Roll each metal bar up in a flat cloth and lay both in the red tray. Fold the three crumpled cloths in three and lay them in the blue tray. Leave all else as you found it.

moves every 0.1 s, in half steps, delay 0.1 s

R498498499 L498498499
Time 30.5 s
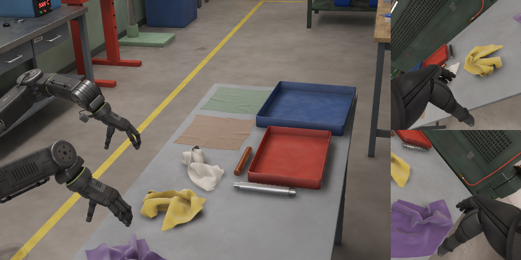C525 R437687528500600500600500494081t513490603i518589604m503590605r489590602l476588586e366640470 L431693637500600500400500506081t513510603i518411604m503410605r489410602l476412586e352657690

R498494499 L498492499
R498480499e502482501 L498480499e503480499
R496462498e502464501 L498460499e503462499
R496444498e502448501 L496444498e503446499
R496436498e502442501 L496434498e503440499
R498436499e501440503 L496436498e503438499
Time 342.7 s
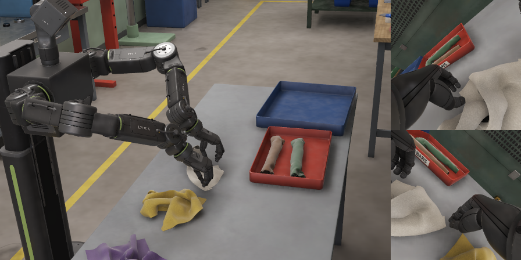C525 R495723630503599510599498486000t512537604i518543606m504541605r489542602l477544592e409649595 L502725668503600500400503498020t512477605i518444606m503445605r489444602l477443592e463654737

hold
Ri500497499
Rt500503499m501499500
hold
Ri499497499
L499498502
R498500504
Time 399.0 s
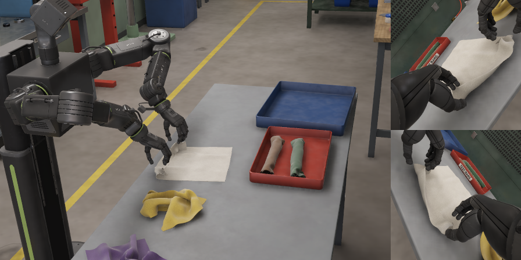C525 R456721662500600500599500512030t513518605i518561605m504561605r489561602l477563592e409642596 L468721702500600500416500554030t512482605i518440605m503439605r489439603l476437592e453653787

hold
R503476499 L504476500501496498500
R510454498500504500500e491464505 L513454499499494497500
R518440495501506498500e487456505 L520438498499492497500
R522440494501506498500 L524438500499490497500
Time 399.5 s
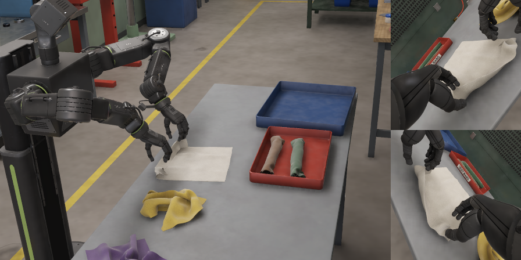C525 R457717662500600500599500511030t513518605i518561605m504561605r489561602l477563592e408640596 L470717702500600500415500552030t512482605i518440605m503439605r489439603l476437592e453652787

R527450492501506498500 L529450499499490497500
R532462492501506498500 L533464499498490499500
R534478491499508497500 L535478500498488499500
R538490488499508497500 L538488499501486498500
R540496487499508497500 L539496500501486498500
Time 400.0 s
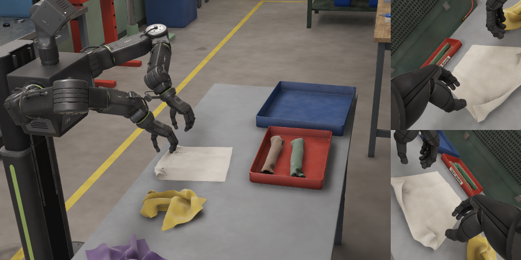C525 R463709661501600500600499506030t513518605i518561605m504561605r489561602l477563592e406634598 L476709702501600499411502546030t512482605i518440605m503439605r489439603l476437592e452648788

R545500487501508498500 L544500499501486498500e509494484
R550502485501510498500 L546504498499486497500
R553504484501510498500e520506520 L549504497499484497500
R558508482499510497500 L553508499499484497500
R563512481499510497500 L555510498501484498500
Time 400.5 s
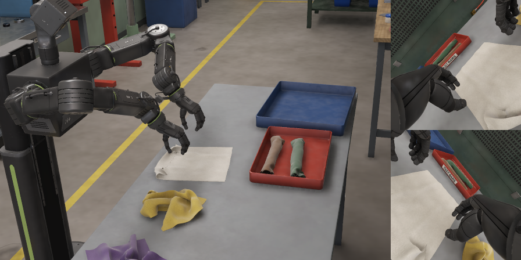C525 R473709658502600500600498500030t513518605i518561605m504561605r489561602l477563592e409635600 L486709702502600499407502536030t512482605i518440605m503439605r489439603l476437592e454647785

R566516478499510497500 L560514498501486498500
R570518478501510498500 L563518497501486498500
R575524478501510498500 L564524497499486497500e515510470
R578530475501510498500 L566530498499486497500
R583536475499510497500e538540538 L571536498499486497500
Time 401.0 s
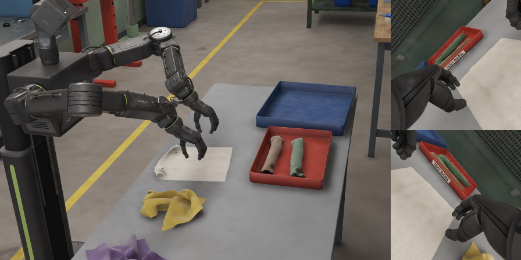C525 R488713653502600500600498493030t513518605i518561605m504561605r489561602l477563592e414639604 L499713701503600499404503526030t512482605i518440605m503439605r489439603l476437592e457649780

R586542472499510497500e540546543 L573542497499484497500
R591550472499510497500 L578550497499484497500
R588554473500510496500e539580545 L575554498499486497500
R563542479e526568531 L554542497499490497500
R533524488e514546517
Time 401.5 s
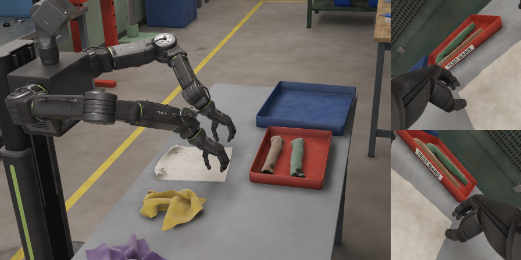C525 R507723648503600500599497486030t513518605i518561605m504561605r489561602l477563592e422649613 L515723701503600499401503516030t512482605i518440605m503439605r489439603l476437592e460654772

Re506520507 L509506500
hold
hold
R498500499500500500500
hold
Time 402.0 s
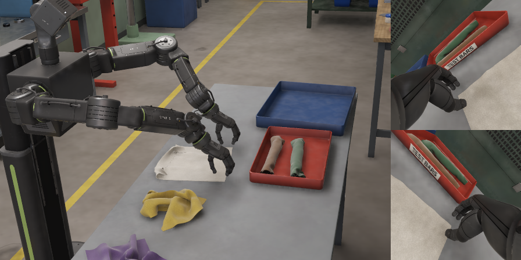C525 R509725647504600499599496485030t513518605i518561605m504561605r489561602l477563592e423654614 L517725701504600499401504515030t512482605i518440605m503439605r489439603l476437592e461656770

hold
L496498500
R490502502 L491502500
R482512507500502500500 L485512504500502500500
R476518511 L481520505
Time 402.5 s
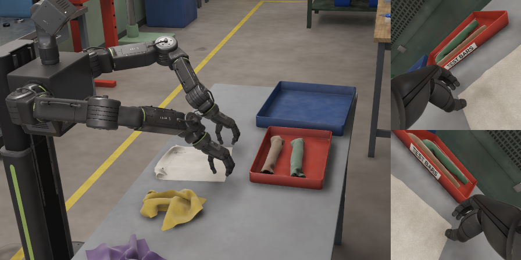C525 R509725647504600499599496485030t513518605i518561605m504561605r489561602l477563592e423654614 L517725701504600499401504515030t512482605i518440605m503439605r489439603l476437592e461656770

R475522513500504500500 L481524505500504500500
R479522508 L485522504
R487520505 L490520502
R493518501 L495516502
R496514500 L496514500
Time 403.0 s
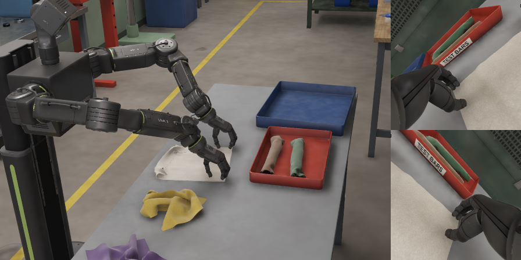C525 R505730649504600499599496483030t513518605i518561605m504561605r489561602l477563592e423656614 L514730702504600499401504517030t512482605i518440605m503439605r489439603l476437592e461658771

R496510498
L498506499
L500506500
hold
Rt500503500i500498500m500499500r500495500l500495500 Lt501497500m500501500r500504500l500505500
Rt501510498i500495499m500497499r500494500l500494500 Lt501491498i500503499m500502499r500505500l500506500
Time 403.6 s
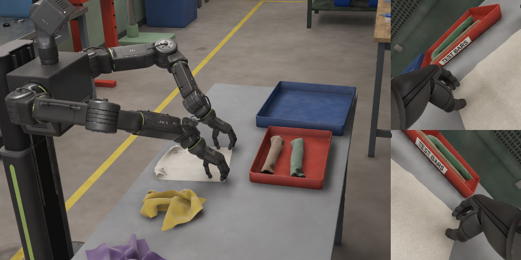C525 R505731649504600499599496483029t513519604i518561605m504561605r489561602l477563592e423657614 L514730702504600499401504517029t512481604i518440605m503439605r489439603l476437592e461659771

Rt501517496i500491498m500495498r500494500 Lt501496500i500501500m500501500r500503500l501503500
Rt501517495i500492498m500495498r500496500l500497500 Lt501491498i500503499m500502499r500503500l501502500
R500502500i500494498m500495499r500497500l500497500 Lt500502501i500501501m500502501r500499500l500499500
Ri500495499 L497504501t500498500i500501500m500501500r500502500l500502500
R497500501t500500501i500498500r500498500l500497500 Lt500504502i500499501m500501501r500498500l500499500
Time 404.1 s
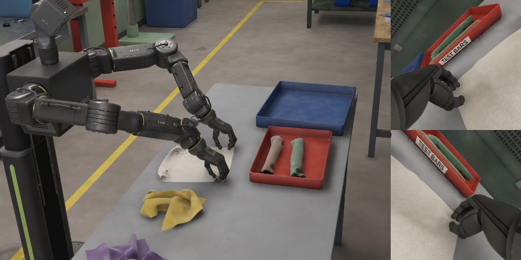C525 R505731649504600499599496483007t514535600i518553604m504555604r489554602l477556592e423657614 L514731702504600499401504517020t513474603i518442604m503442605r489444603l477442592e461659771

Rt500496502i500500501m500500501r500498500 Lt500500501i500501500m500501500r500502500l500502500
Rt499494503i500502501r500498500l500498500 Lt501494498i500504499m500503499r500503500l500503500
Rt499495502m500500501r500497500l500498500 Lt501491498i500507499m500504499r500504500l500504500
Rt499496502r500499500 Lt501488496i500507498m500504498r500503500
R496502498t500495502i500502501m500501501r500502500l500502500 L497502501t501490497i500506499m500504499l500502500
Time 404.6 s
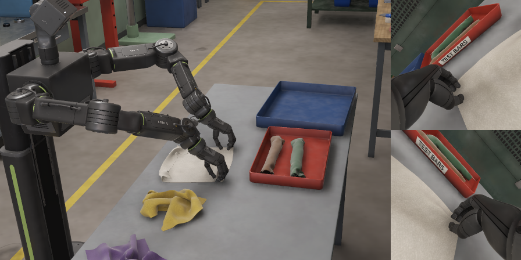C525 R505731649504600499599496483008t513532602i518552604m504554604r489551602l477553592e423657614 L514731702504600499401504517013t513470603i518446604m503444605r489446603l477445592e461659771

R494502499t499492502m500501501r500504500l500504500 L496502500t501491497i500505499m500504499r500502500l500502500
Rt499491502i500502501 Lm500503500l500502500
R494502499t500495502i500502501r500499500l500499500 L494500499t500496499i500503499m500503500r500503500l500502500
R494502499t500504500i500498500m500499500r500496500l500496500 L494500499t498513505i500496502m500498502r500499500l500498500
R494504499t501511497i500494498m500497499 L493500501t499510504r500502500l500502500
